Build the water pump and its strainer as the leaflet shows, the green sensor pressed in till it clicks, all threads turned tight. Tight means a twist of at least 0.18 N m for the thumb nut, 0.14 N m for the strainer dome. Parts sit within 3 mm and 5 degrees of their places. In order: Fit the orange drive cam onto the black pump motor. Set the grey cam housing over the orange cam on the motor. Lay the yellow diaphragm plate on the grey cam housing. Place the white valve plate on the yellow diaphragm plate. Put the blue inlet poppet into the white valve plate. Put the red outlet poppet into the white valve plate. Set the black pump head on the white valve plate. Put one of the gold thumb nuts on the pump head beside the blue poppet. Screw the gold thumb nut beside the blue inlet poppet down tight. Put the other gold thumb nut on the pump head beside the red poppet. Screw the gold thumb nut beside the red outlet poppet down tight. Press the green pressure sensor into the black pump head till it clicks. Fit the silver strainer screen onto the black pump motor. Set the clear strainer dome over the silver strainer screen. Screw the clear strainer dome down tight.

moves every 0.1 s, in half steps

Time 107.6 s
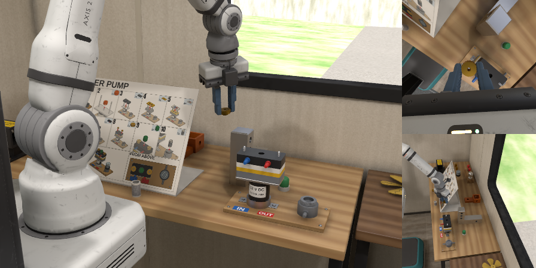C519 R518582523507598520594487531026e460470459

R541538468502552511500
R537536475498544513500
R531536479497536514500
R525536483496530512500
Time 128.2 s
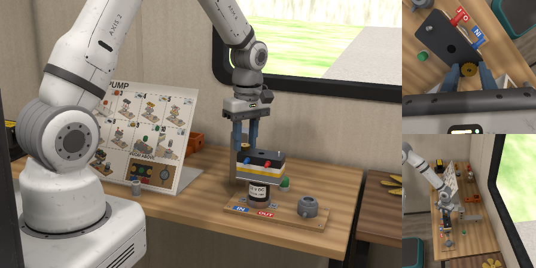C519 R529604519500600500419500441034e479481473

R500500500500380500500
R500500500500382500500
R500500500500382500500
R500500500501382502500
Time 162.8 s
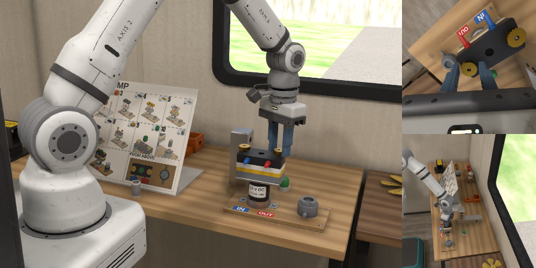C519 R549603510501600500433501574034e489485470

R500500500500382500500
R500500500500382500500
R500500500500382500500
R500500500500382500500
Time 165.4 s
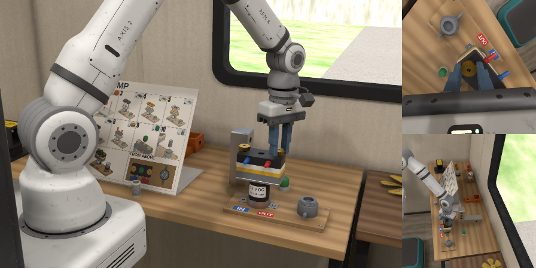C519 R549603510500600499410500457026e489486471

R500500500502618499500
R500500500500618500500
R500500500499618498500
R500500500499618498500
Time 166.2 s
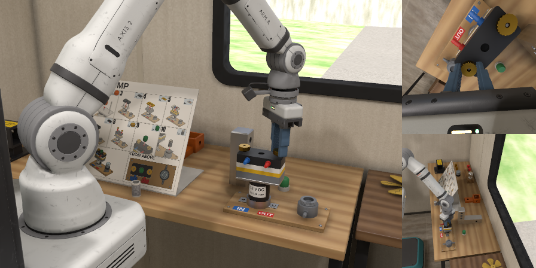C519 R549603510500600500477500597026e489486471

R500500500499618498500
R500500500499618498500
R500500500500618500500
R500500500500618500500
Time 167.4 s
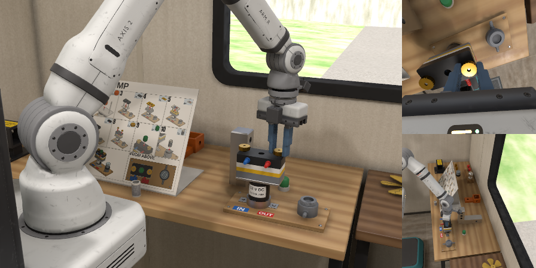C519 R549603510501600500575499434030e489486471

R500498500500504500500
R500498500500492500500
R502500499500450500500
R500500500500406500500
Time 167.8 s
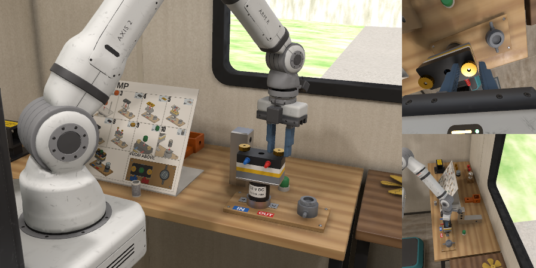C519 R550603510501600500584499445035e489486471

R500500500500386500500
R499500498498382501500
R499500498498382501500
R500500500500382500500
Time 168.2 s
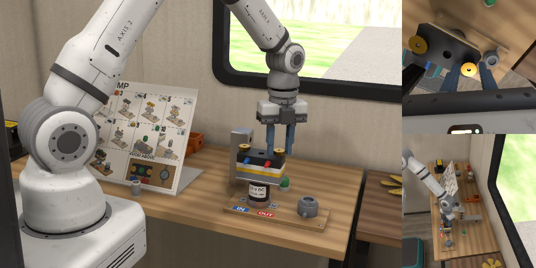C519 R549603510501600499596499529035e489486471

R500500500501382502500
R500498500500382500500
R500500500500382500500
R500500500498380501500
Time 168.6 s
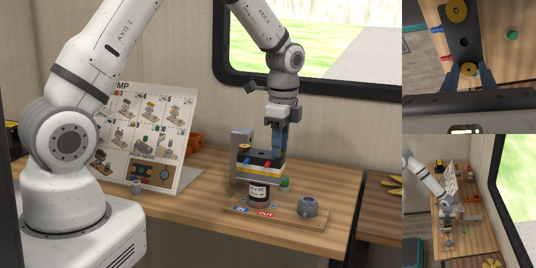C519 R549603510501600500538500593035e489485470

R500500500498382501500
R500500500500382500500
R500498500500382500500
R500498500500382500500
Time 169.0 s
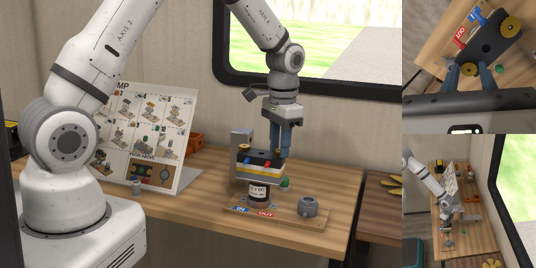C519 R550603510501600500451501587035e489485471

R500500500498382501500
R499500498498382501500
R500500500500382500500
R500500500500382500500
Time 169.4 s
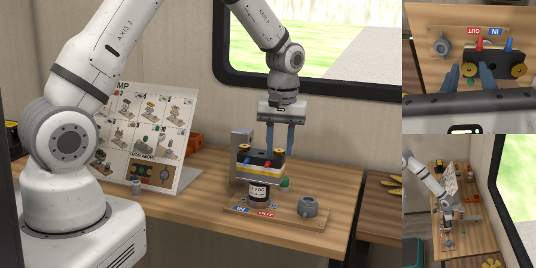C519 R550603510501600500401501517035e489486471

R500500500500382500500
R500500500498382501500
R499500498498382501500
R500500500500382500500
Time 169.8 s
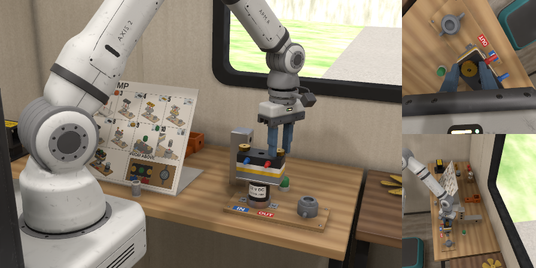C519 R549604510501600499425500434035e489486471

R500498500501382502500
R500498500500382500500
R500500500500382500500
R500500500500388500480
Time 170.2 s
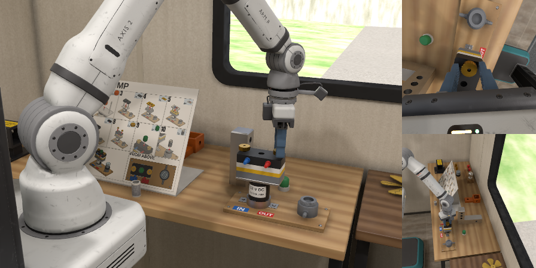C519 R550603510501600500504500400035e489486471

R500500500500430500500
R499500498500476500500
hold
hold
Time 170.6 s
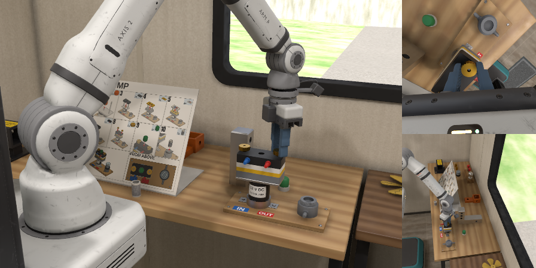C519 R550603510501600500535499406026e489486471

hold
R499500498500550500500
R499500498500600500500
R499500498500618500500
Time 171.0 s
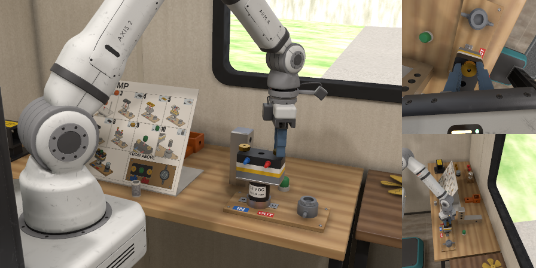C519 R550603510501600500488500401026e489486471

R500500500500618500500
R500500500500618500500
R500500500500618500500
R500500500500618500500
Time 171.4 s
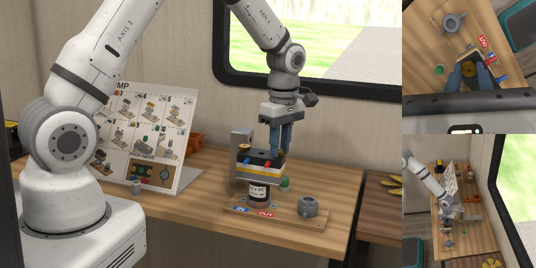C519 R550604510500600500415500447026e489486471

R500500500499618498500
R500500500499618498500
R500500500501620497500
R501500502501620497500
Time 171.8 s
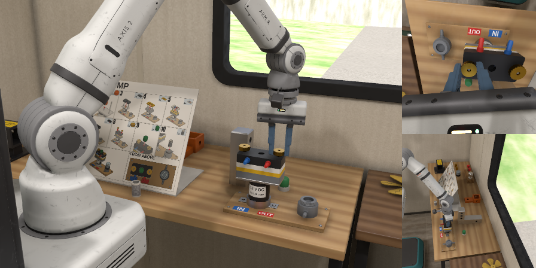C519 R549604510500600500406501533026e489486471

R501500502500618500500
R501500502500618500500
R501500502499618498500
R503500501499618498500
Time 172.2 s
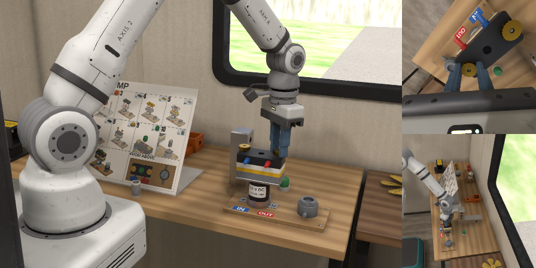C519 R549604510500600500467500594026e489486471

R503500501499618498500
R502500499499618498500
R502500499499620498500
R502500499499620498500
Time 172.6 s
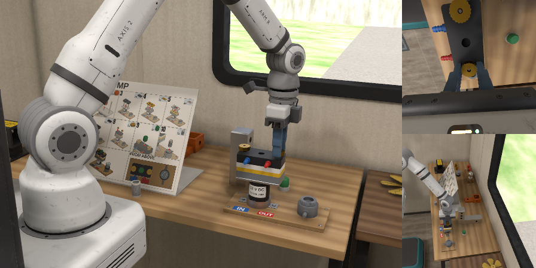C519 R549604510500600500553500585026e489486471

R502500499499618498500
R502500499499618498500
R502500499499618498500
R502500499499618498500
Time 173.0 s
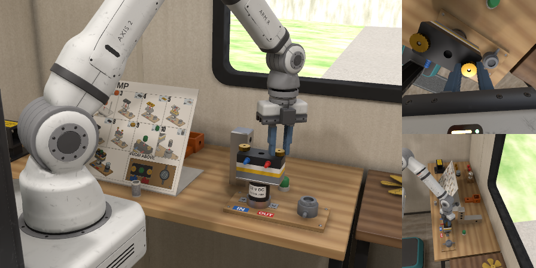C519 R549604510500600500599500512026e489486471

R501500497499618498500
R501500497499618498500
R501500497499610498510
R499500498499570498509
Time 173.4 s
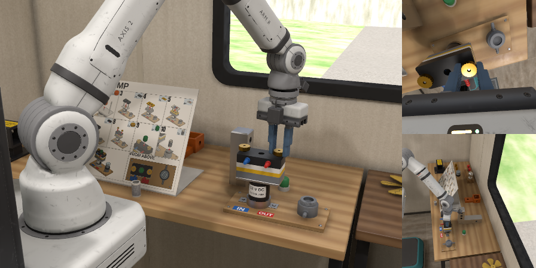C519 R550604510500600500577500436027e489486471

R499500498499526498500
R500498500
R500498500500490500500
R500500500500450500500
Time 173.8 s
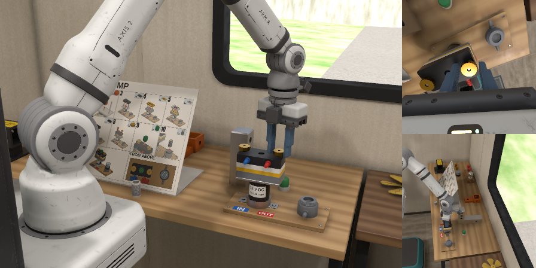C519 R549604510500600500578499438035e489486471

R500500500500406500500
R500500500500386500500
R500500500500382500500
R500500500500382500500
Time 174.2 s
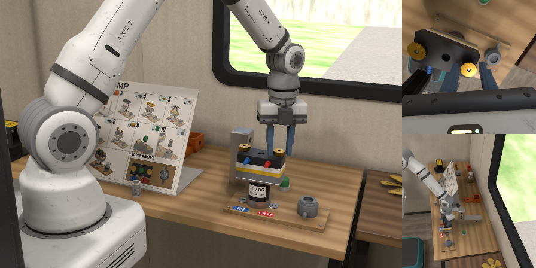C519 R550604510501600500598499517035e489486471

R500500500500382500500
R500498500500382500500
R500498500498382501500
R499500498498382501500
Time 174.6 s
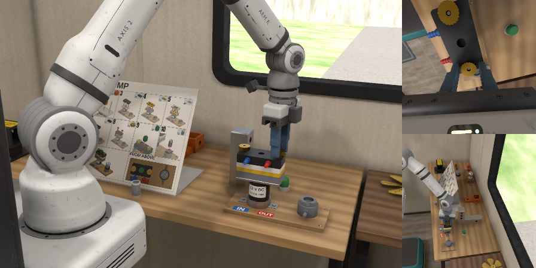C519 R549603510501600499548500588035e489486471

R500500500500382500500
R500500500501382502500
R500500500498382501500
R500500500500382500500
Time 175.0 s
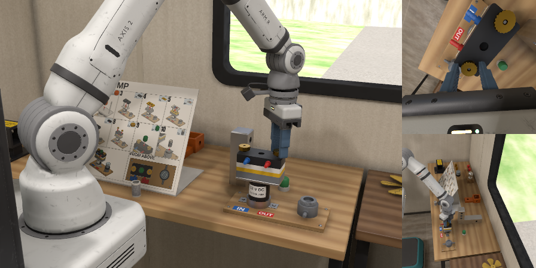C519 R550604510501600500462501593035e489486471

R500500500500382500500
R499500498500382500500
R500500500498380501500
R500498500498382501500
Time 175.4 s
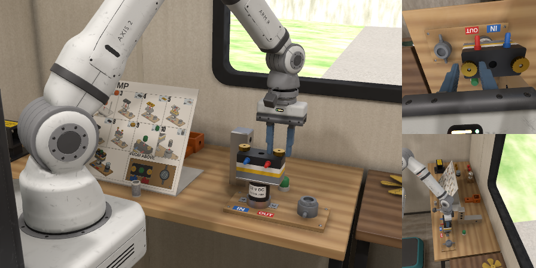C519 R550604510501600499404501528035e489486471

R500500500500382500500
R499500498500382500500
R500500500500382500500
R500498500500382500500
